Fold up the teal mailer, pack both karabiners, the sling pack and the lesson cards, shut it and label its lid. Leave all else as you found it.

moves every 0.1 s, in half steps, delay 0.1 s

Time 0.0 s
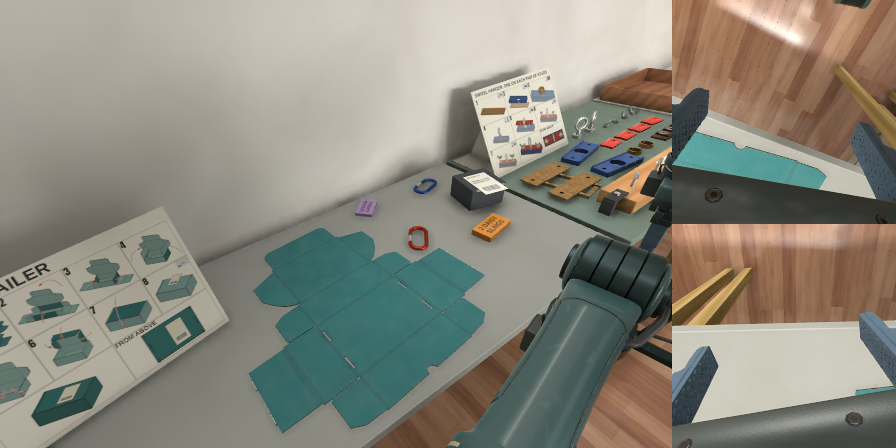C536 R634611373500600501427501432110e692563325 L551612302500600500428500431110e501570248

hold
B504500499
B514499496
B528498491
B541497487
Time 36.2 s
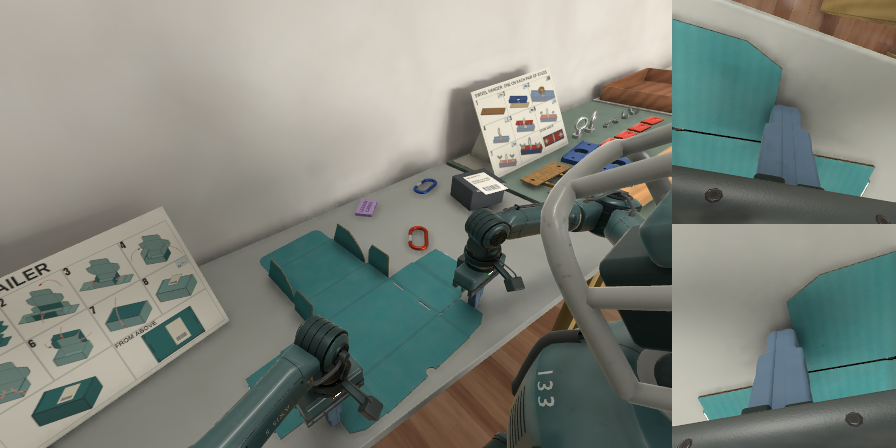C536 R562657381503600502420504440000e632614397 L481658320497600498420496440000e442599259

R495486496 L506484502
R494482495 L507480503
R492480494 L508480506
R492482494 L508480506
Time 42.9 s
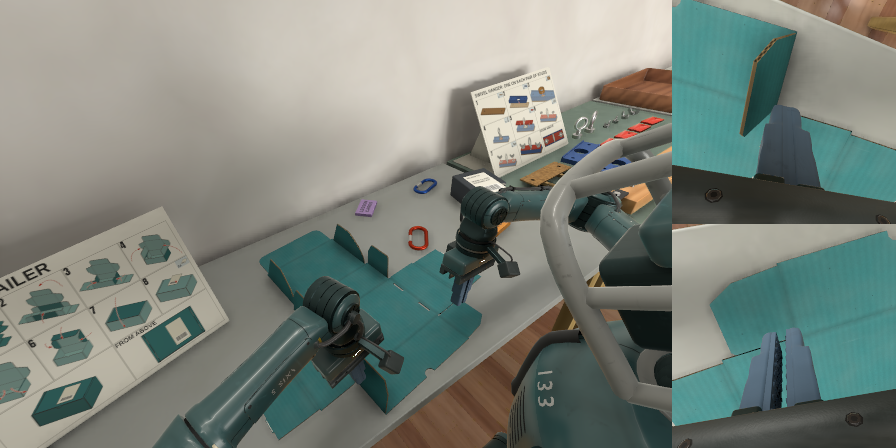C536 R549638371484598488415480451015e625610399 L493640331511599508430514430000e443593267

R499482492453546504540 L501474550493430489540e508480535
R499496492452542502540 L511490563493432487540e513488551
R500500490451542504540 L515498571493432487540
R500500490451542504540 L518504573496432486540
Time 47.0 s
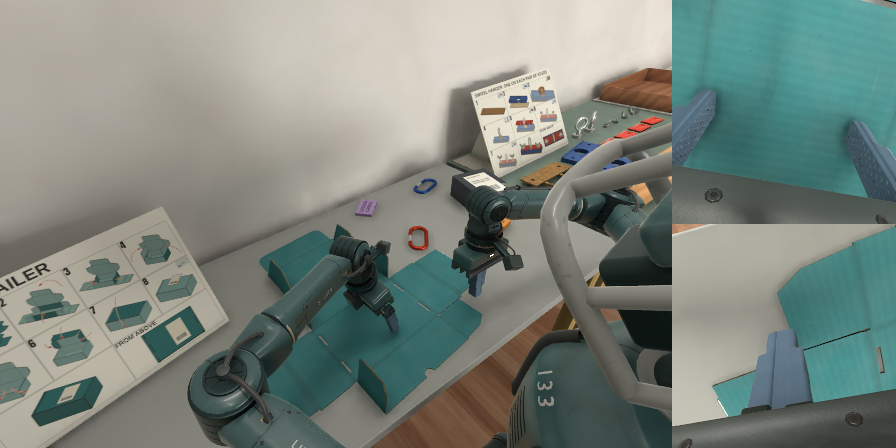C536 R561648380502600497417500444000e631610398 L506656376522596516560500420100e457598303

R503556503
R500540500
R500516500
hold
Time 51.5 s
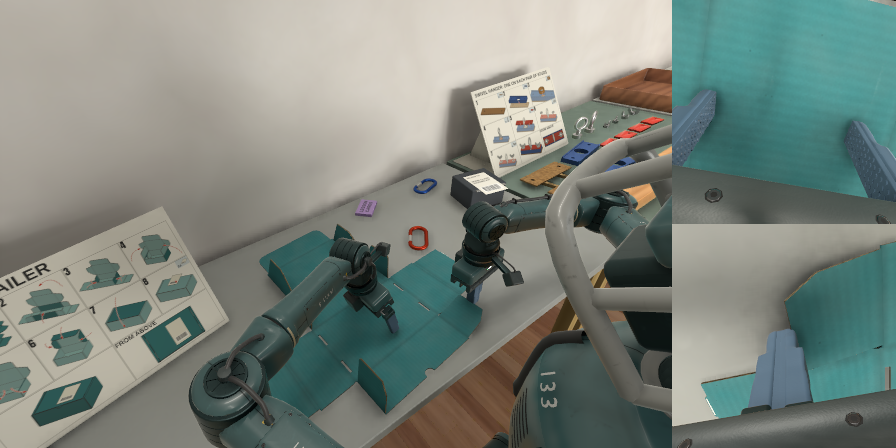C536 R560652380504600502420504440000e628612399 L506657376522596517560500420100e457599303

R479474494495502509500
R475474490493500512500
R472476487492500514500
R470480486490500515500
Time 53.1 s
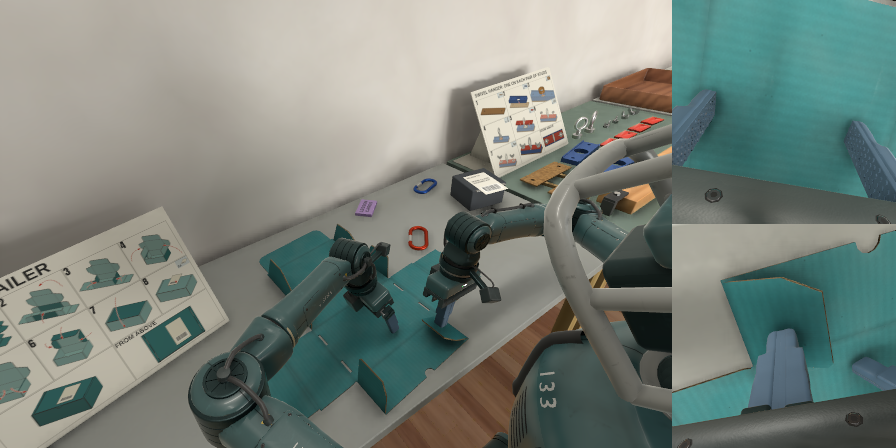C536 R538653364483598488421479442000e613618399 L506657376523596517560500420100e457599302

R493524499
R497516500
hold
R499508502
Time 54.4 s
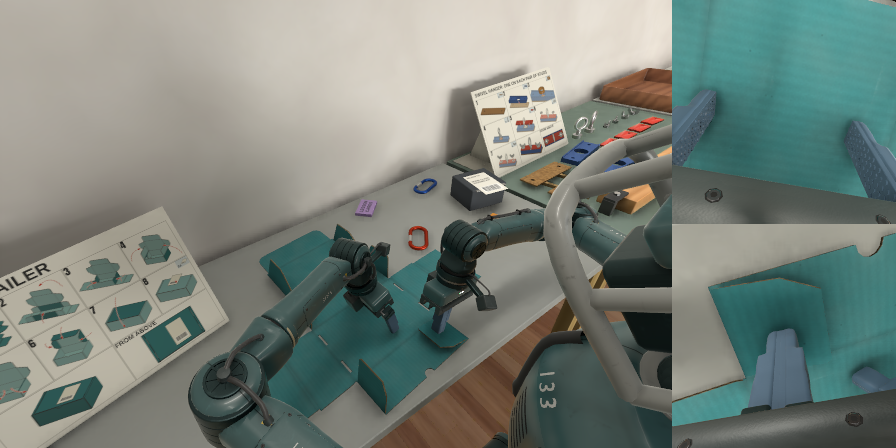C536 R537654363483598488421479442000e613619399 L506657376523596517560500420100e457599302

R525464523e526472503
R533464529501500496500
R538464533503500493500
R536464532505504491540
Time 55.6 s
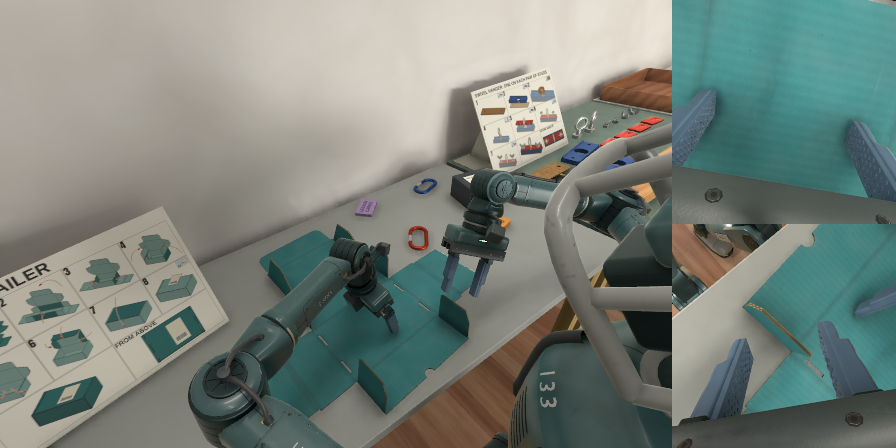C536 R548634368466583455406465508061e637614396 L506657376522596517560500420100e457599303

R498500496449542503540
R497500497449542503536
R496500499451540504500
R497500500451540504500
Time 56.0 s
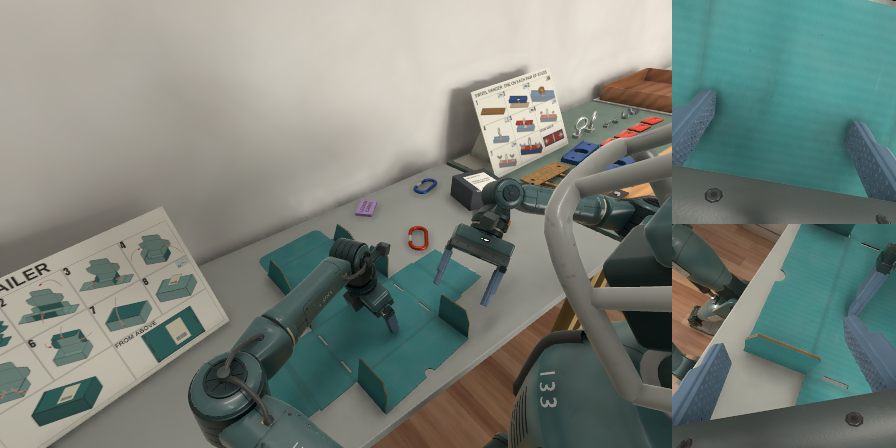C536 R547633367447561441416473548097e648617390 L506657376522596517560500420100e457599303

R497500500449540503500e555490470
R496502502452540502500
R493510502458536502500
R490524497465528502500
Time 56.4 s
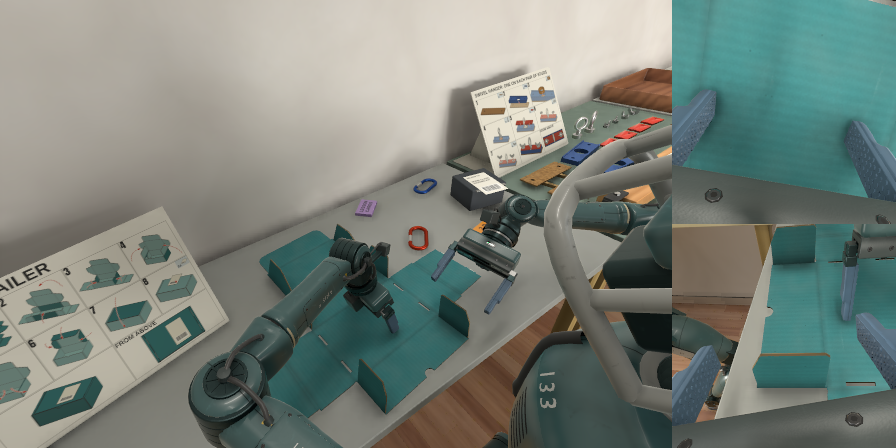C536 R547633367430542442433491573106e657615385 L506657376522596517560500420100e457599303

R480544489479516501500
R474562484492506501500
R474560484
R479548488
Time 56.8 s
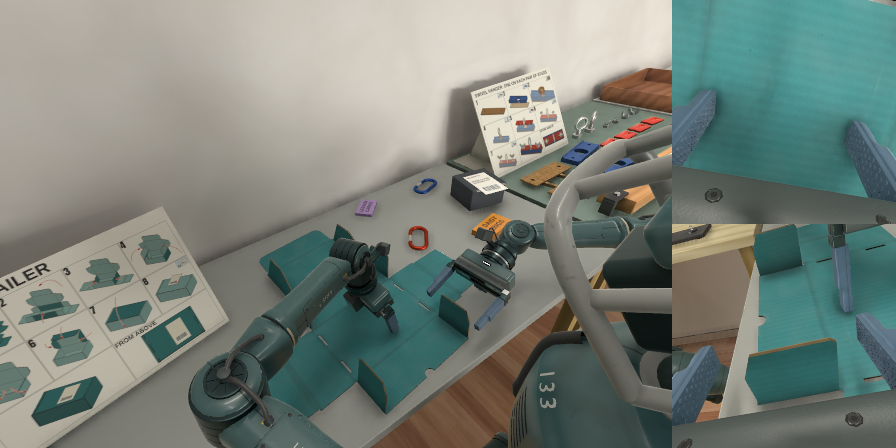C536 R542645364424533444441500580106e657621384 L506657376522596517560500420100e457599302

R487526494
hold
hold
R500502503
hold
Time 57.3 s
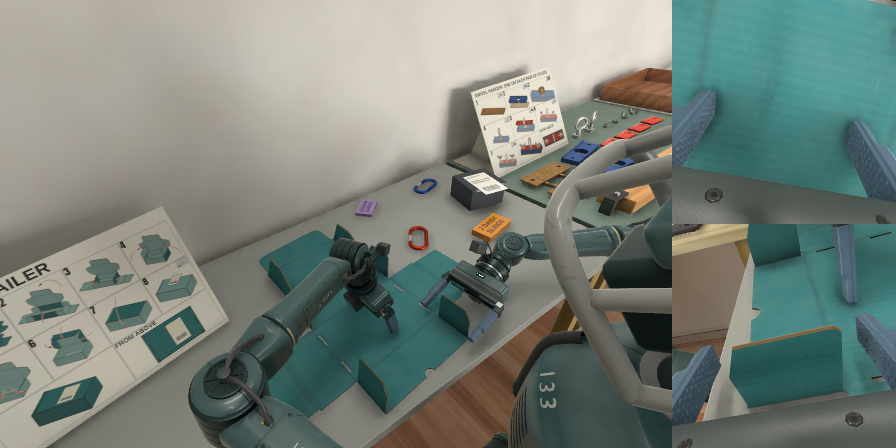C536 R541648363424533444441500580106e656623384 L506657376522596517560500420100e457599303

R495502506
R492502509
R491502511
R492502514
R492502514
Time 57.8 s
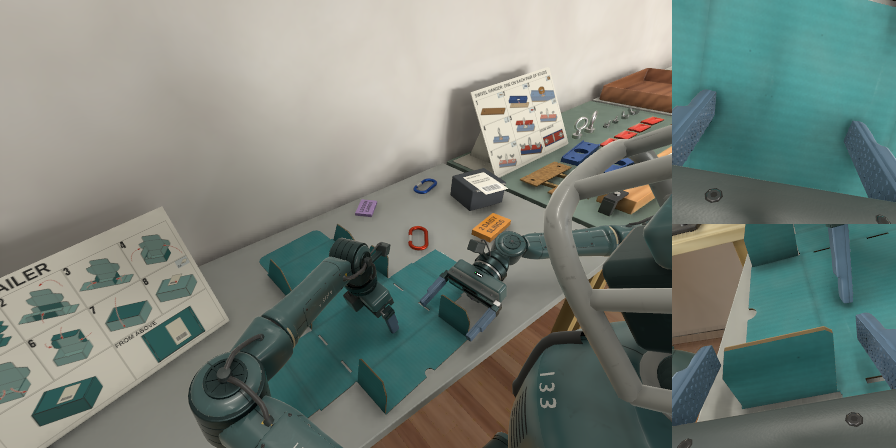C536 R539648364424533444440500580106e654623385 L506657376522596517560500420100e457599303

R491502511
R491502511
R493502512
R499502502
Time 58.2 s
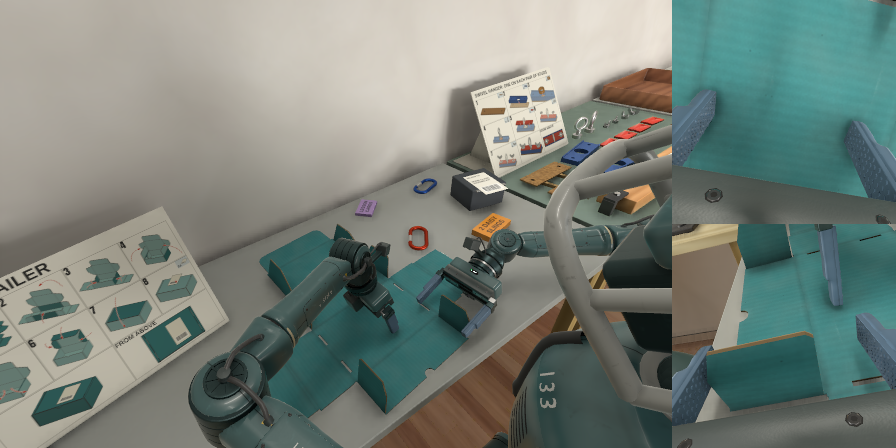C536 R538648366424533444441500580106e653624385 L506657376522596517560500420100e457599303

hold
hold
hold
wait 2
R499500504
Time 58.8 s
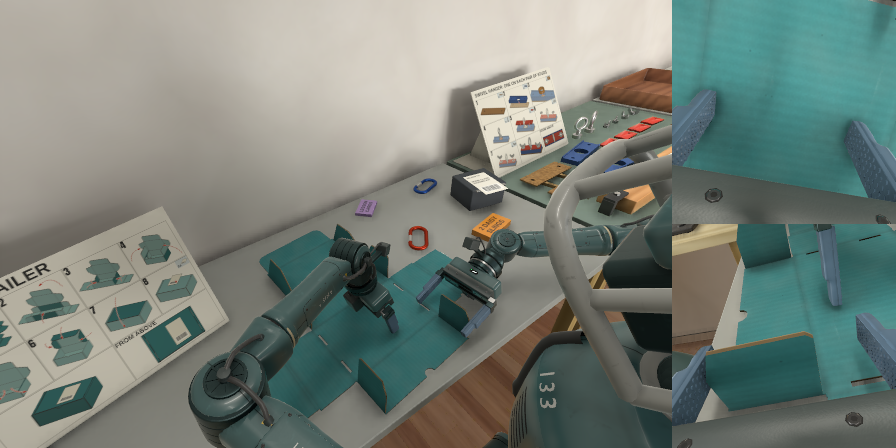C536 R538648366424533444441500580106e653624385 L506657376522596517560500420100e457599303

R495494509
R492486514501500498500
R488480518
R484478523
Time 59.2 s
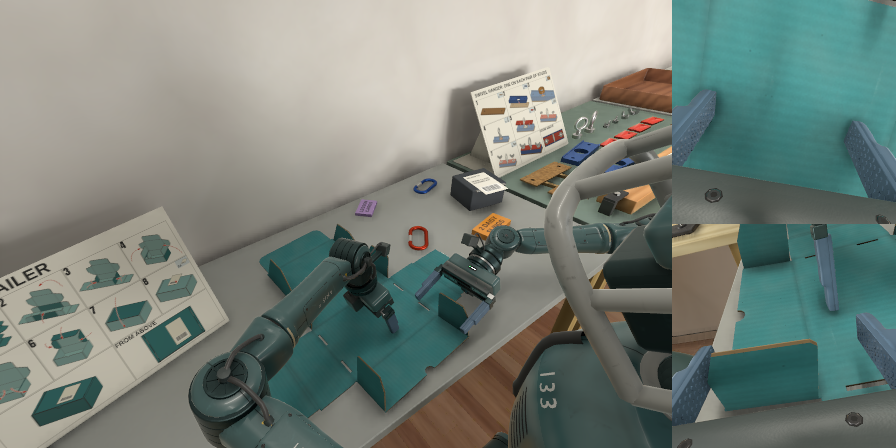C536 R537645367425534444440500580106e653624386 L506657376522596517560500420100e457599303

R482476526
R479476532
R477476535
R474478536
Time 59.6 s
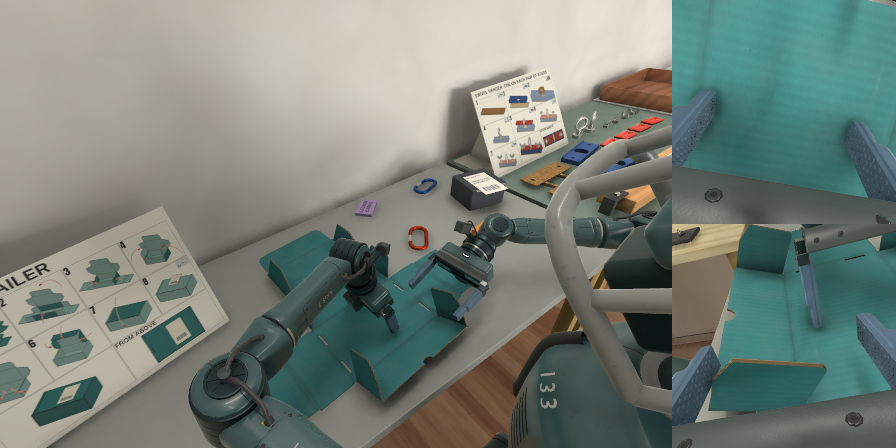C536 R534639372425534444440500580106e648623389 L506657376523596517560500420100e457599303

R473482537
R472486539
R474492538
R476496537
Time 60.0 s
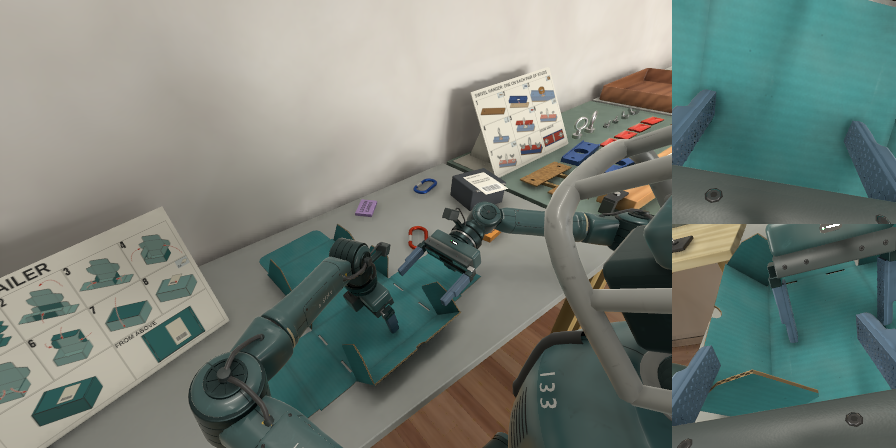C536 R529636379425534444440500580106e642624391 L506657376523596517560500420100e457599303

R483500525
hold
hold
hold
R494504511500500500488
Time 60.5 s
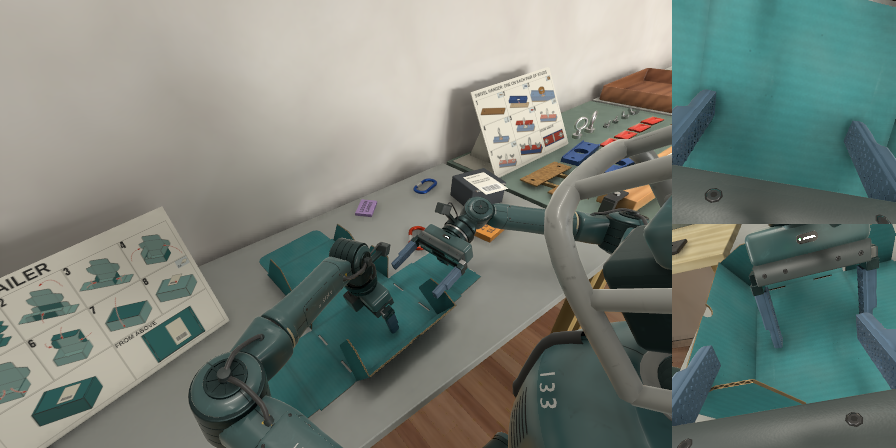C536 R527635381424534444440500580106e640625392 L506657376523596517560500420100e457599303

R488506518
R485510522500500500477
R485512522
R488512518501502498485
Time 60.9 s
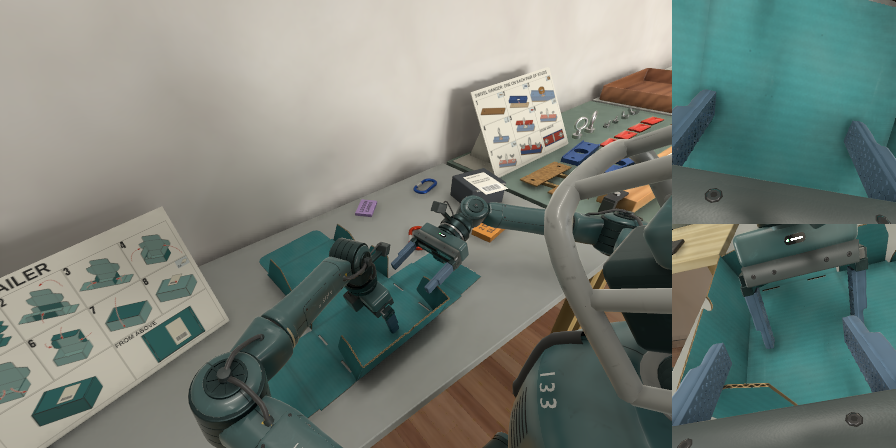C536 R525636384425534444440500580083e638625393 L506657376523596517560500420100e457599303

R490510512
R494508508500500500494
R497510503
R500510503
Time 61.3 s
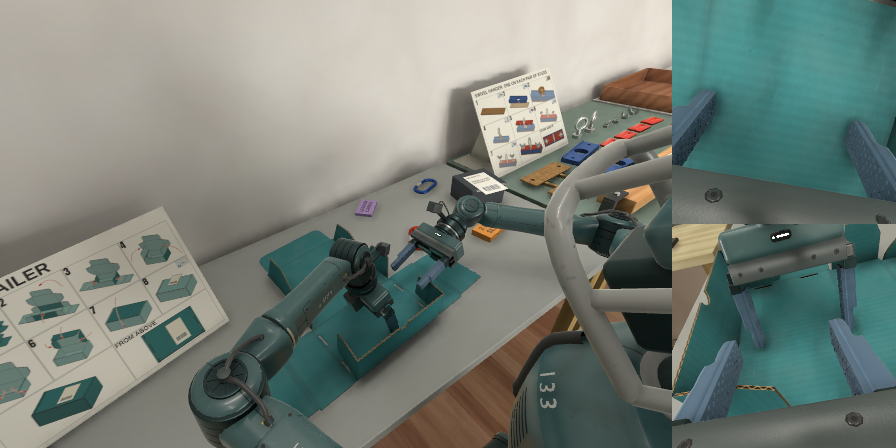C536 R524637386424534444441500580068e636626393 L506657376523596517560500420100e457599303

hold
R499510502
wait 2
R500512500
R500514500 L499494502
R500518500 L501480498
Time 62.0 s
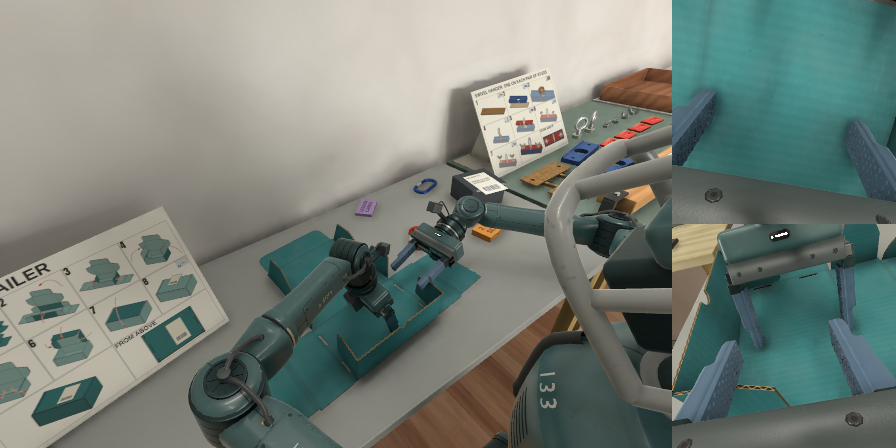C536 R524637386424534444441500581067e636626393 L506657376523596517560500420100e457599303

R501520498 L508454496497500503460
R502518494 L513428490492500509460
R502520494 L522416482493500512460
L532428469493500512461
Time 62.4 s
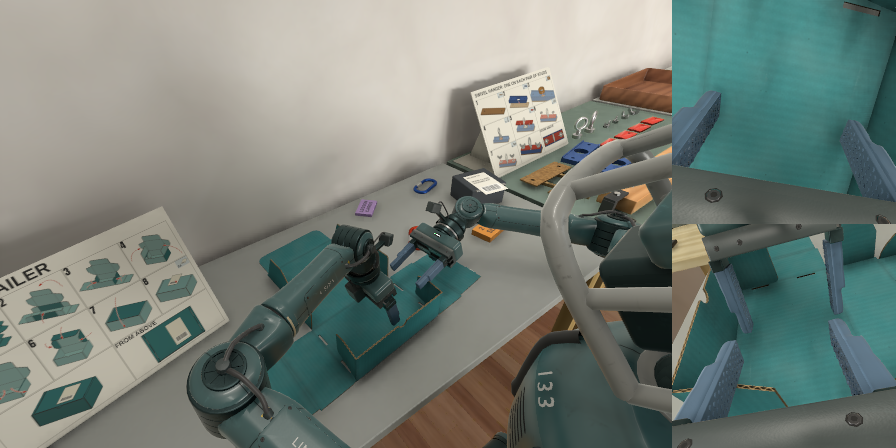C536 R523638387424534444441501581067e635626393 L508645375518597513560499420084e459590304

R503522493 L543450453494500508500
L554476439
R503524493 L551506443
L538534462
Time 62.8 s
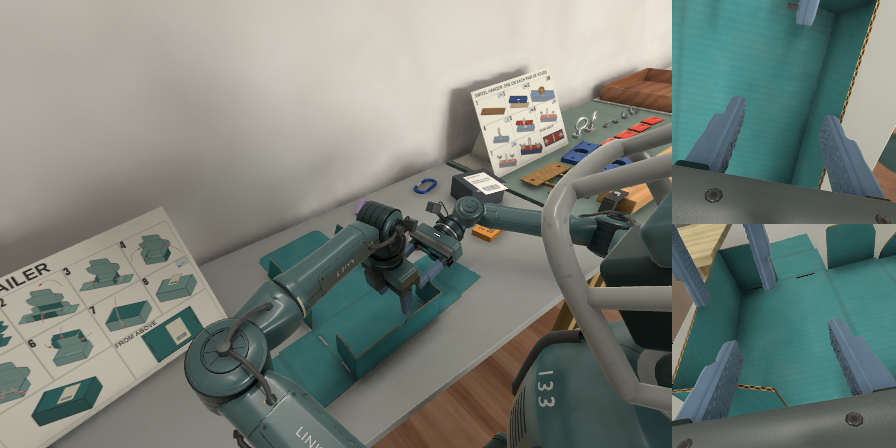C536 R523638387424533444441501581067e635627393 L518636364514599510560500420049e460585303

L524560483
L512576494e499528507
L504574498500500500460
L502556501500500500460
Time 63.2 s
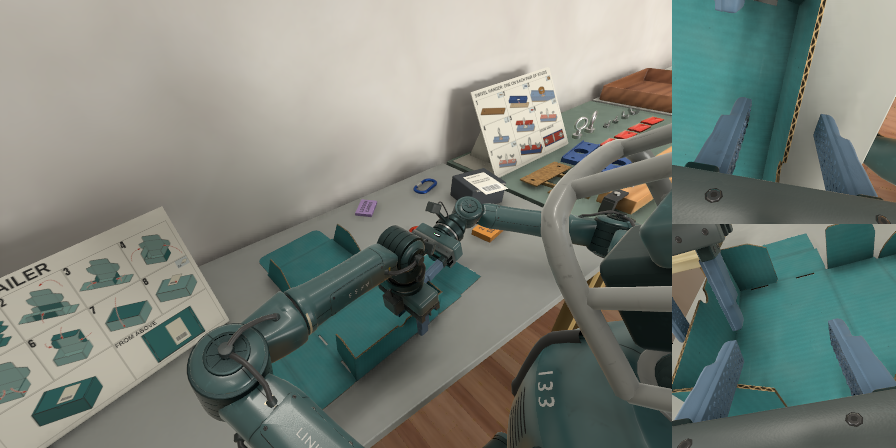C536 R523638387424533444441501581067e635627393 L522647360514599510560500420049e460589305

L502536501500500500460
L499514502500500500462
hold
hold
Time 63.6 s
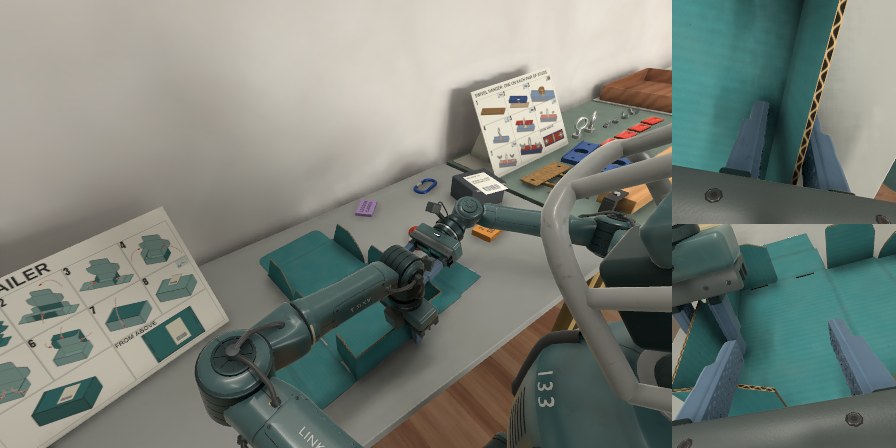C536 R523638387424533444441501581067e635627393 L522655360514599510560500420020e460592305

hold
hold
L500502503
R502520491
R502522491
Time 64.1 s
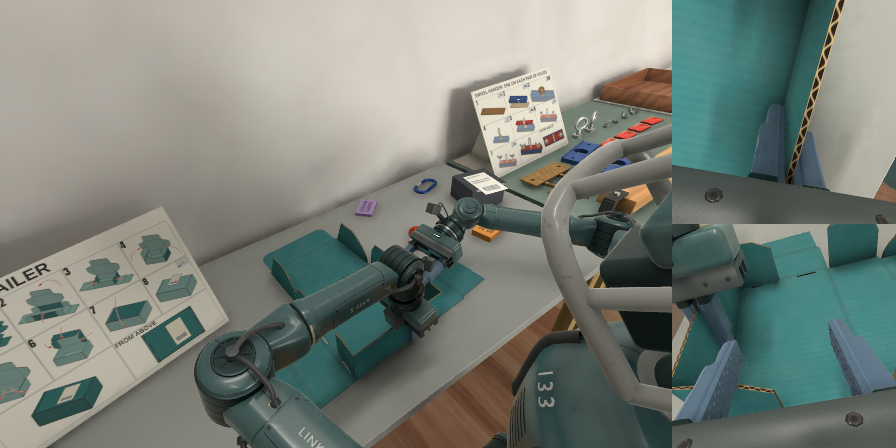C536 R523639387424534444441501581067e635627393 L522655360514599510559500419002e460592305

hold
hold
R500488503
R498474509503498500539
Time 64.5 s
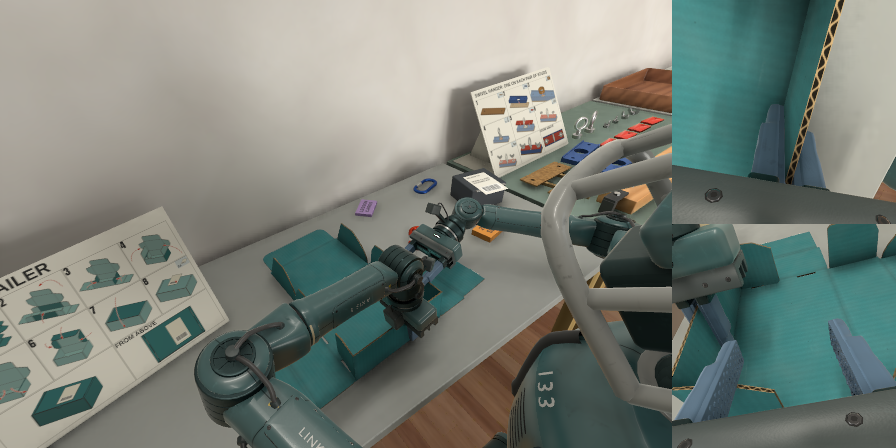C536 R523639387424534444441501581067e635627393 L522655360514599509559499419002e460592305

R490474535503502503500
R483490563
R474502587500502500500
R472510593500504500500
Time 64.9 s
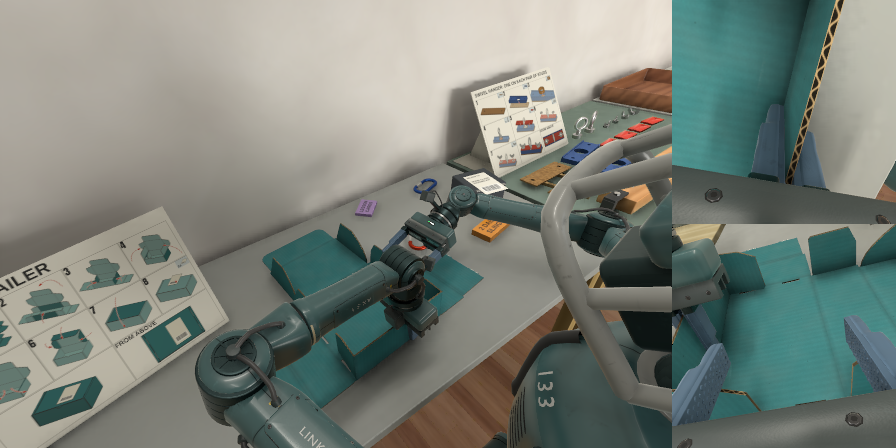C536 R521635397424534445441500581094e631626395 L522655360513599510560500420002e460592305

R472526573
R472540547
R470556515
R472564493
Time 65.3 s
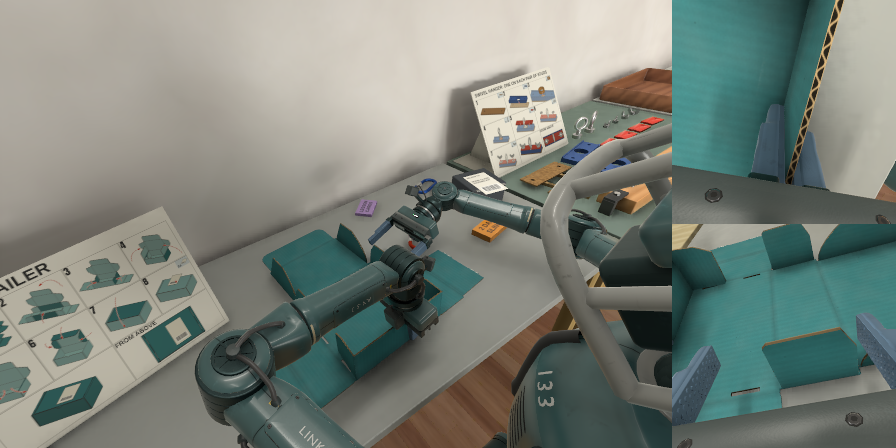C536 R515641410423534446442500582106e619627396 L522655360513599510560500420002e460592305

R478556485e488520493
R484538487e491512495
R491520492e497504497
hold
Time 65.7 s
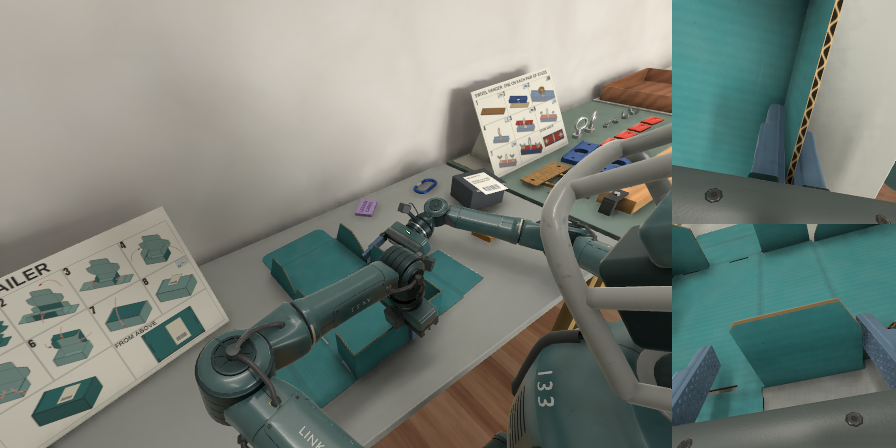C536 R511651408423534446442500582106e614631395 L522655360513599510559500420002e460592305

hold
hold
R501504498
R504504495
R506504492
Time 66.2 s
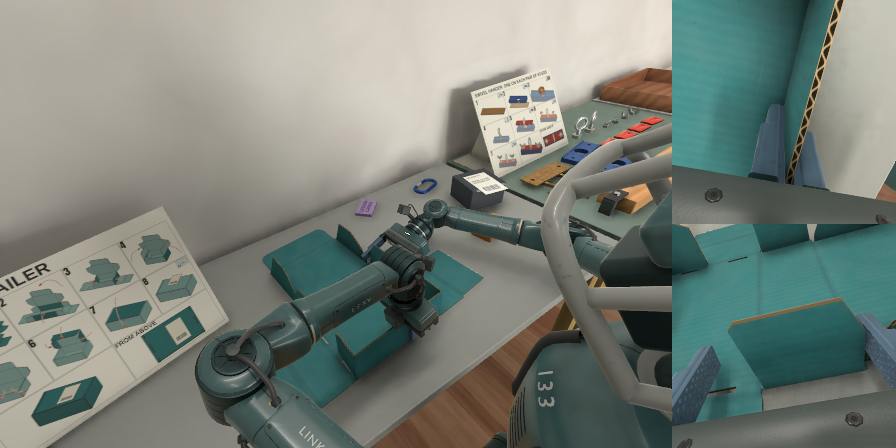C536 R511651407423534446443500582106e615631395 L522655360513599510559500420002e460592305

R500500500500500500500 L500500500500500500500
hold
hold
hold
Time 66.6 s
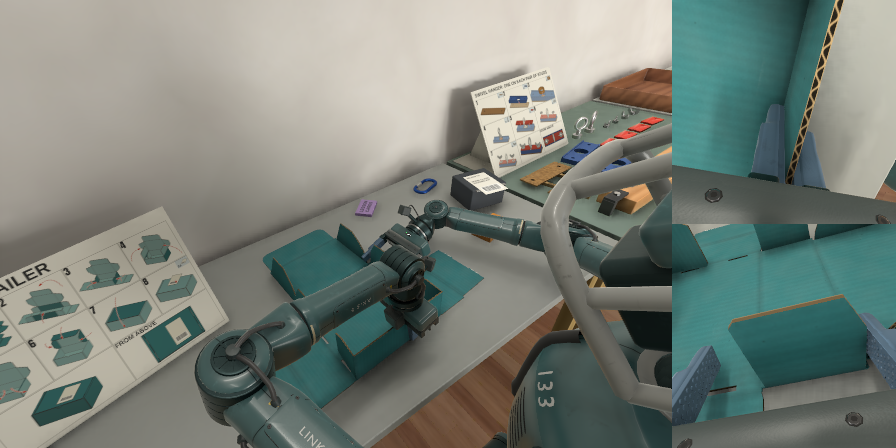C536 R511651407423534446443500582106e615632395 L522655360513599511559501420002e460592305

hold
hold
R504480495
R508460491498500499500
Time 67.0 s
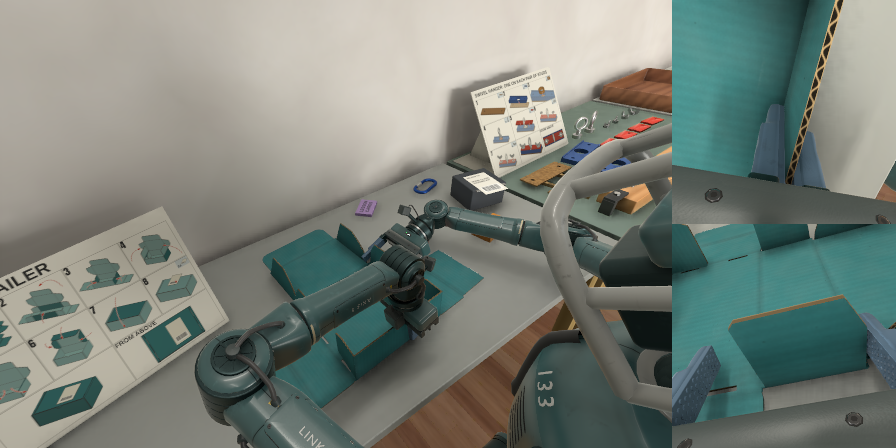C536 R511650407423534446443500582106e616631395 L523655360513599510559501419002e460592305

R511456486
R512464482
R515468478
R517468473
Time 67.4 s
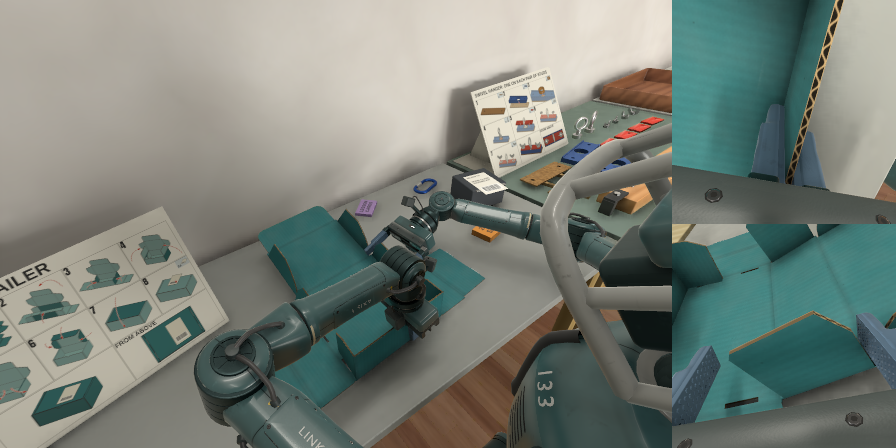C536 R513642404423535447443501582106e620628396 L523655360513598511559501419002e460592305

R519474469
R522478466
R523482465
R524486463
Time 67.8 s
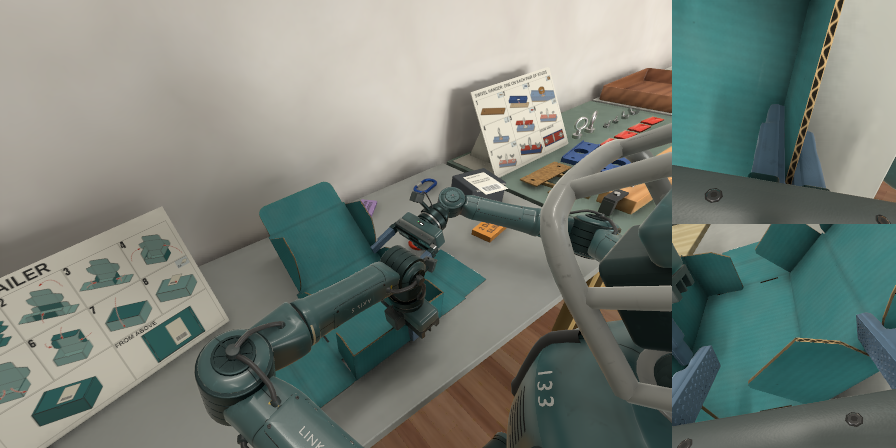C536 R518637398423534447443500582106e627627395 L523655360514599510558500419002e460592305

R524490463
R523494468
R513498480
R505500491
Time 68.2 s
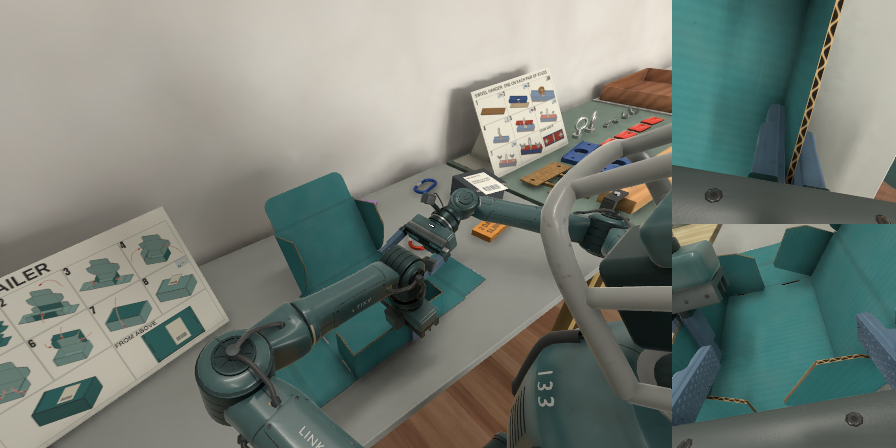C536 R522635392423534446443500582106e633626394 L523655360514599510558500419002e460592305

hold
hold
R505504494500500500488
R510508488
R515510481498500499478
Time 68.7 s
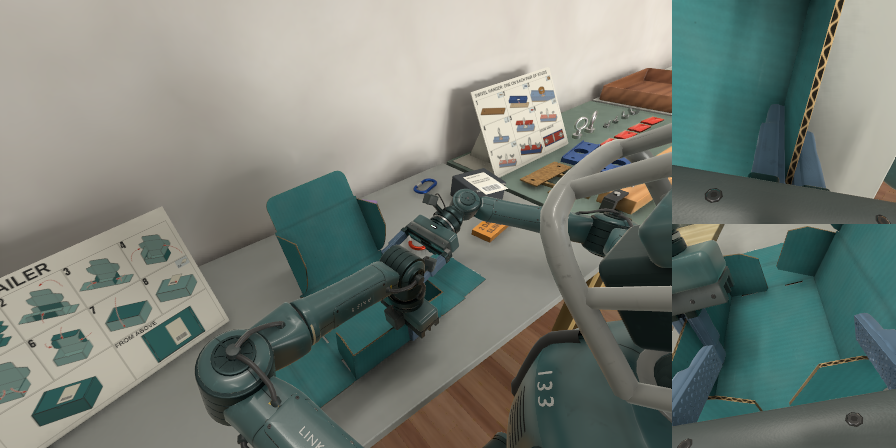C536 R522635391423534447443499582095e634626394 L523655360514599510558500419002e460592305

R513510480
R511512483498500499486
R508510486
R506508492498500499495
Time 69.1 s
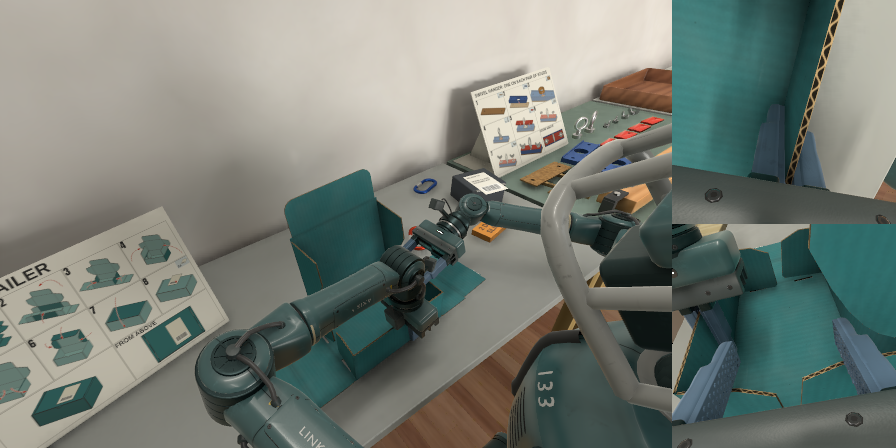C536 R525636387423534447443500582072e637626393 L523655360514599510559500419002e460592305

R503510497
R501510498
R500510500
hold
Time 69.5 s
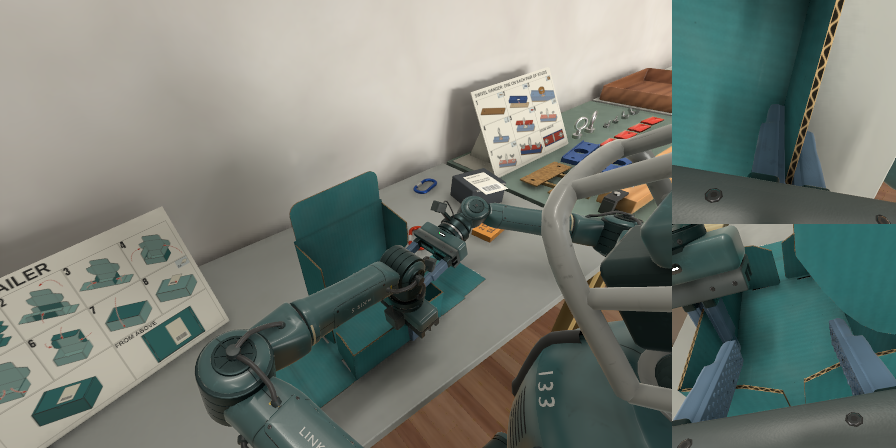C536 R525637386422534447443499582068e638626392 L523655360513599510559500419002e460592305

hold
R500512503 L497500503500498500528
R500514503
R499518502
R499520502
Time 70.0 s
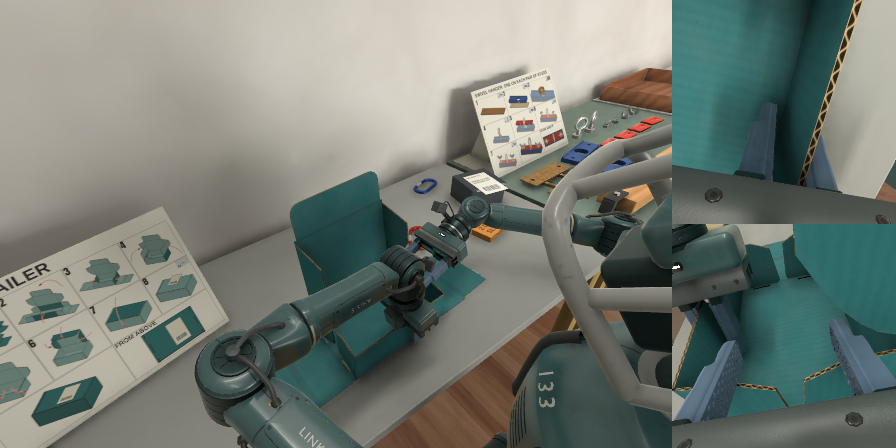C536 R525637386422533447443499582068e638627392 L522655360513599510559501419022e460592305

R500522503
R500524503
hold
hold
L499478502
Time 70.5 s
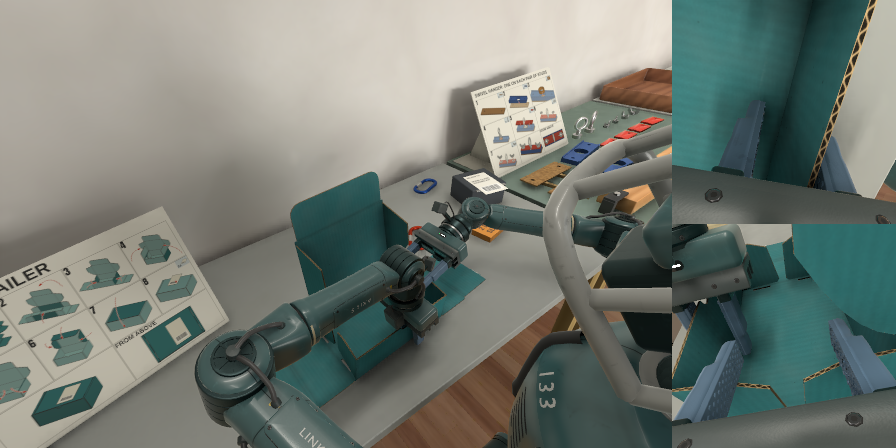C536 R525637386422533447443499582067e638627392 L522655360513599511559501419030e460592305

L500438500
L500408503
L500402503
L496416505501510506470
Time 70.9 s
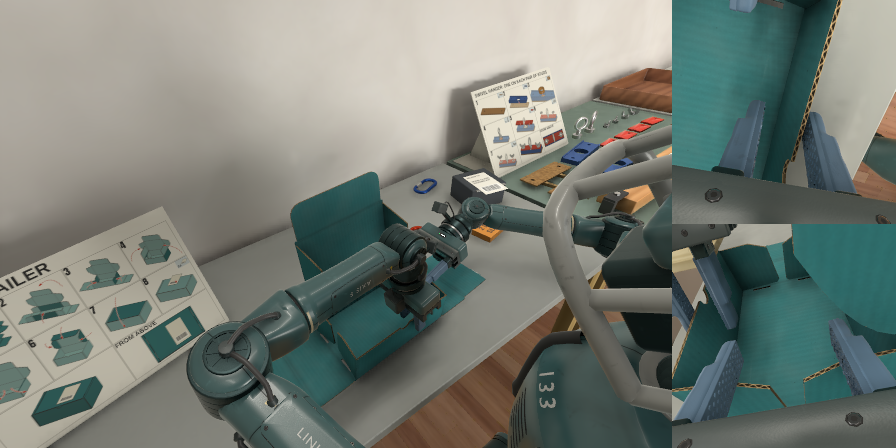C536 R525637386422533447443499582067e638627392 L523638360513599511559501420030e461584304

L488440508502528517500
L483462512502544527500
L480474515503552531500
L479480517505554532500
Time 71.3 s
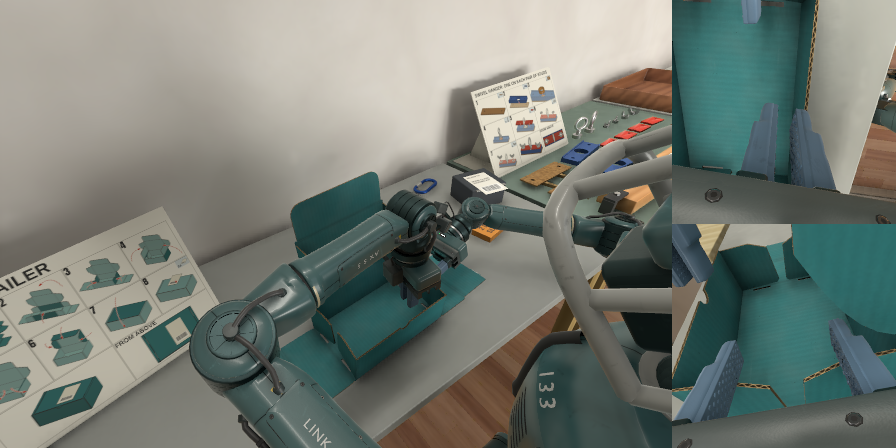C536 R525637386422533447443499582067e638627392 L520628362500599511533510406002e465577306

L478480518506554533500
L479480519505554535500
L481478518505554535500e516470500
L481478518505554532500e511474496
